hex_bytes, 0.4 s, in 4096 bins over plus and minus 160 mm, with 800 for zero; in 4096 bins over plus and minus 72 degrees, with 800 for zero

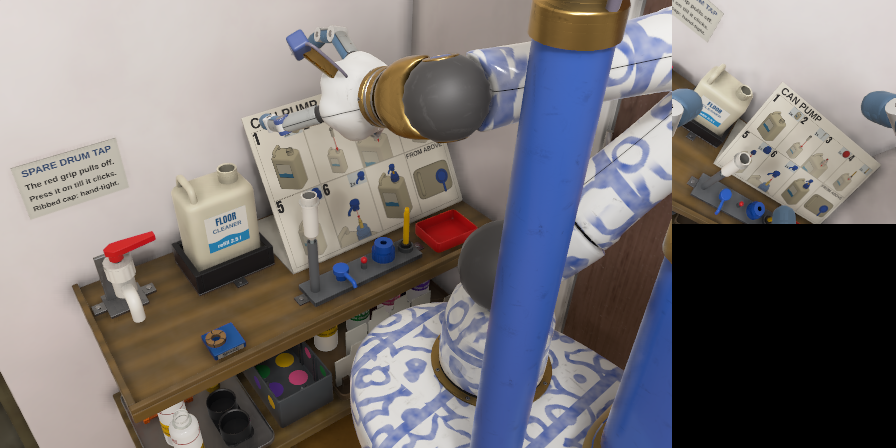R -37 325 702, -49 35 80, 80 -19 57, 109, tips 0 -64 147, 53 31 147, -53 31 147. Base. Camera 781, -2 59 81, 100 3 0

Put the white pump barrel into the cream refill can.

77683192190E7C169E6E380087B8017687A48008977A47FF800800800
